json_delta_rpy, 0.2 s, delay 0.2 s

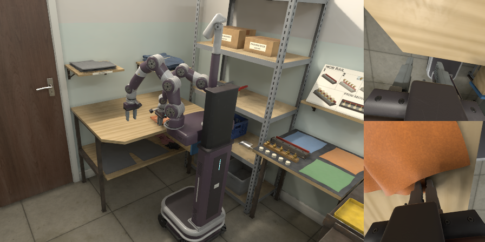R 421 53 815, 17 0 -99, -98 -4 -17, 10. L 370 330 950, 6 0 -100, 0 -100 0, 45. Base. Camera -1127 1117 1744, 69 -58 -43, -62 -78 6

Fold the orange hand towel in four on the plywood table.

{"right": {"position": {"x": 0.6, "y": 0.0, "z": 1.1}, "rotation": {"roll": 0.4, "pitch": -0.2, "yaw": 0.0}, "grip": 0.04}}
